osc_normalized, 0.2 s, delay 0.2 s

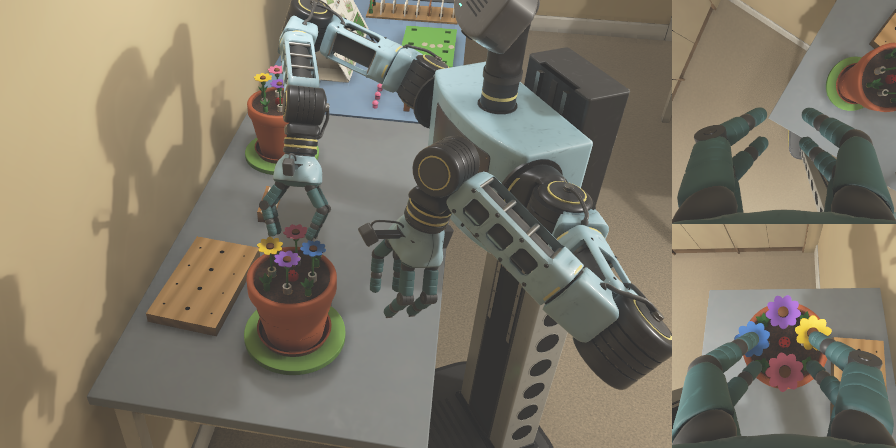R 427 -13 251, 27 48 -83, 87 -50 -2, 51, tips 19 -34 131, 19 34 131, -19 34 132, -19 -34 131. L 361 273 330, 26 -1 -96, 0 -100 0, 35, tips 19 26 131, 19 -26 131, -19 -26 131, -19 26 131. Base. Camera 686 914 1038, -27 -73 -63, -94 34 0

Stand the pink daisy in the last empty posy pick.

[-0.033, -0.062, 0.140, 0.000, 0.000, 0.000, 0.07, 0.000, 0.000, 0.000, 0.000, 0.000, 0.000, 0.000, 0.000, 0.000, 0.000, 0.000, 0.000, 0.000, 0.000, 0.000, 0.000, 0.000, 0.000, 0.36, 0.000, 0.000, 0.000, 0.000, 0.000, 0.000, 0.000, 0.000, 0.000, 0.000, 0.000, 0.000, 0.000, 0.000, 0.000]
